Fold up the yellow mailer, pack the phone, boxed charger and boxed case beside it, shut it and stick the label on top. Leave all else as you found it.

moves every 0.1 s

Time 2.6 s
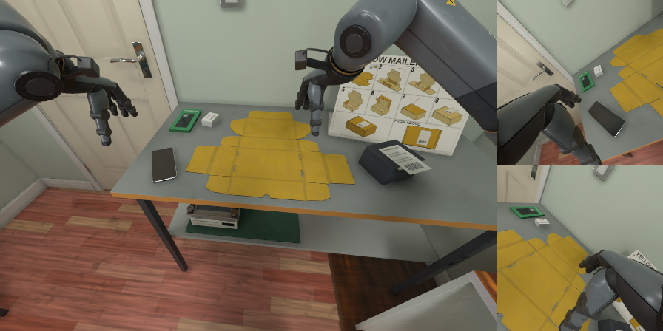C543 R542559358500600500497500600096t517487622i529606624m506607625r482607621e613547291 L430559349501600500504500400096t517513622i529394623m506393625r482393621e380551260 E498543

hold
E491499
E467495
E434490
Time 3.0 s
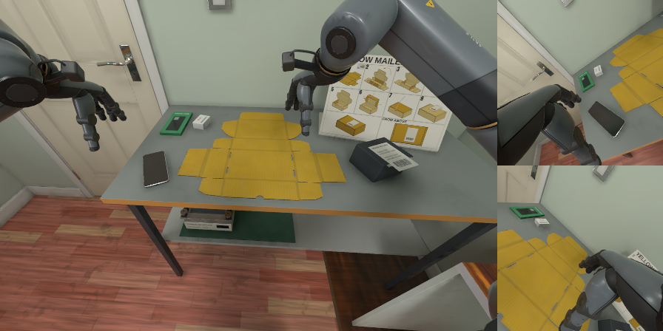C542 R532559360500600500490500599096t517487622i529606624m506607625r482607621e608547299 L422559343501600500512500401096t517513622i529394623m506393625r482393621e378551250 E493543

E402485
E379481
E370480
E375481
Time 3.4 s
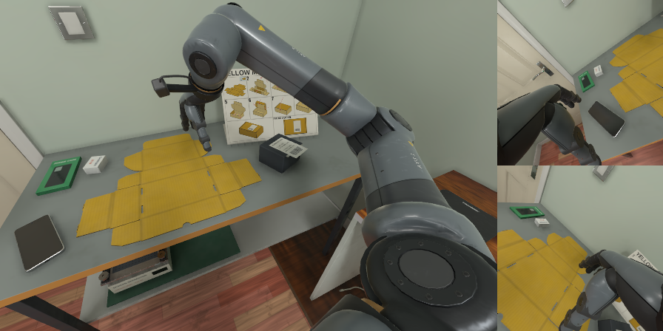C538 R465561356500600500442500582096t517487622i529606624m506607625r482607621e561549340 L377561287500600500559500419096t517513622i529394623m506393625r482393621e385552185 E464538

E395484
E427489
hold
hold
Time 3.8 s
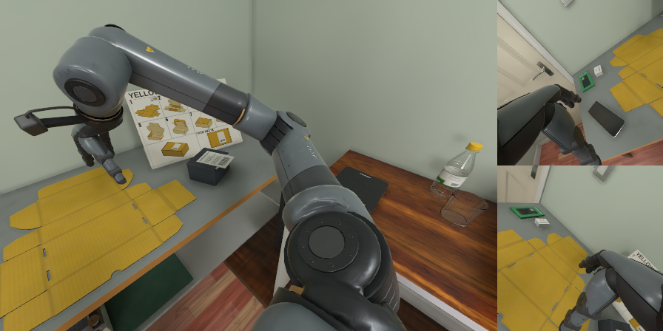C535 R428562337500600500420500560096t517487622i529606624m506607625r482607621e524550351 L365562244500600501581500441096t517513622i529394623m506393625r482393621e404553150 E446536

hold
hold
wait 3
E508502
E530506
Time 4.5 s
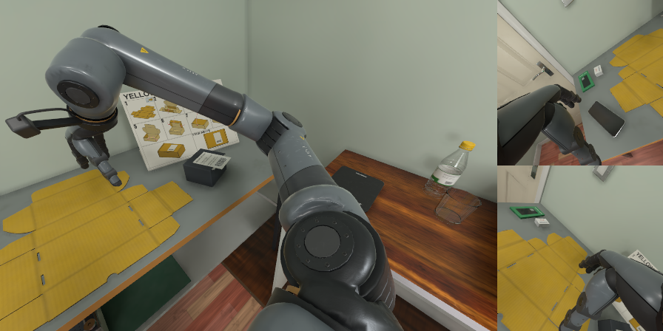C535 R427562337500600500420500560096t517487622i529606624m506607625r482607621e523550351 L365562244500600501581500442096t517513622i529394623m506393625r482393621e404553149 E446536

E563513
E596520
E621526
E633528
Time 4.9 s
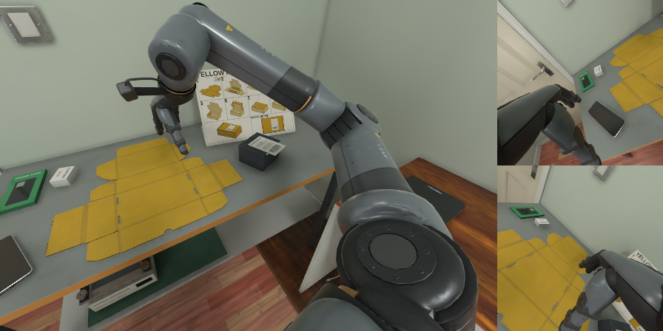C539 R469560358500600500445500584096t517487622i529606624m506607625r482607621e565548338 L379560292500600500556500417096t517513622i529394623m506393625r482393621e383552190 E466540

E631528
E614524
E584518
E548510
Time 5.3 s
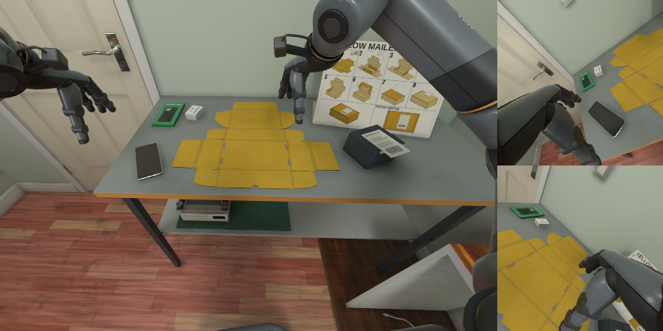C546 R537558360500600500494500600096t517487622i529606624m506607625r482607621e610546295 L426558347501600500508500400096t517513622i529394623m506393625r482393621e379550256 E496546

hold
hold
hold
hold
hold
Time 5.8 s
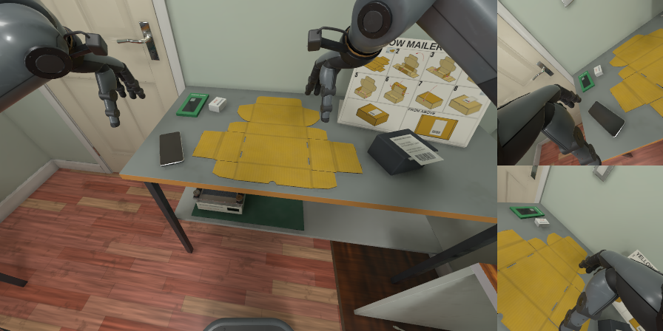C547 R547558357500600500501500600096t517487622i529606624m506607625r482607621e615546287 L435558353501600500500500400096t517513622i529394623m506393625r482393621e382549266 E500547

hold
R500499500 L500499500
R500494500e500495500 L500494500e500495500
R500487500e500488500 L500487500e500488500
R500480499e499483501 L500480499e501483502
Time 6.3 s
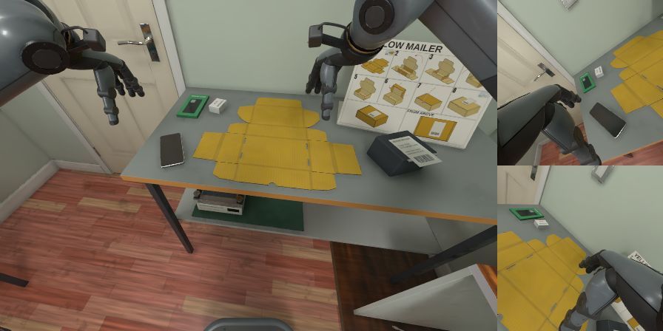C547 R547557357500600500501500600096t517487622i529606624m506607625r482607621e615546287 L435556353500600500500500400096t517513622i529394623m506393625r482393621e382550266 E500547

R500477499e499480501 L500477499e501481502
R500481500e500481500 L500481500e500482500
R500485500e500484500 L500485500e500484500
R500483500e500483500 L500483500e500483500
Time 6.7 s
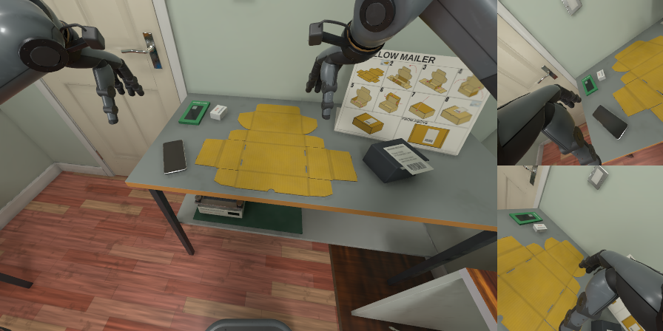C547 R547556357500600500501500600096t517487622i529606624m506607625r482607621e615546288 L435556353501600500500500400096t517513622i529394623m506393625r482393621e382550266 E500547

R500481500e500481500 L500481500e500481500
R500480500e500480500 L500480500e500480500
R500481500e500481500 L500481499e500481500
R500481500e500481500 L500481500e500481500
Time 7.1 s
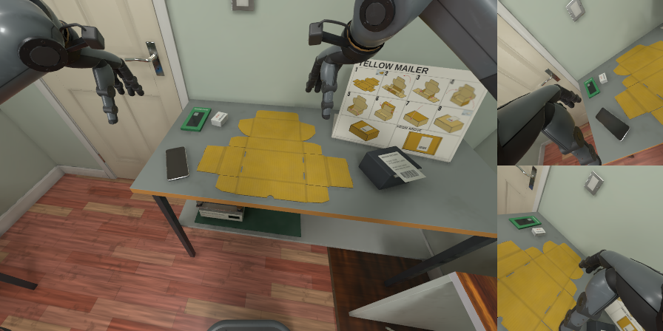C547 R547556357500600500501500600096t517487622i529606624m506607625r482607621e614546288 L435556353501600500500500400096t517513622i529394623m506393625r482393621e382550267 E500547

R500483500e501482499 L500484500e499481499
R500490500e502486498 L500490500e499485497
hold
hold
